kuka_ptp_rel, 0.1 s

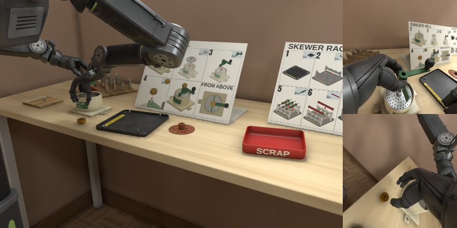R joints 38 45 -74 113 65 -40 -23, 375 -37 88, 2 14 -99, 19 97 14, 39, tips 12 14 104, 20 65 105, 5 65 105, -8 34 55, -18 33 50. L joints 51 40 -77 92 88 -23 27, 514 17 148, -24 -70 -67, -94 35 -2, 17, tips 13 -25 104, 20 -55 105, 5 -54 104, -8 -36 47, -18 -35 42. Torso joints 906. Base. Camera -611 -636 417, 91 25 -33, 25 -97 -3

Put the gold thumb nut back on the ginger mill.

L: PTP_REL {A1 -0.26, A2 -0.14, A3 0.09, A4 -0.35, A5 0.38, A6 0.08, A7 -0.66}
L: GRIP(2.0)
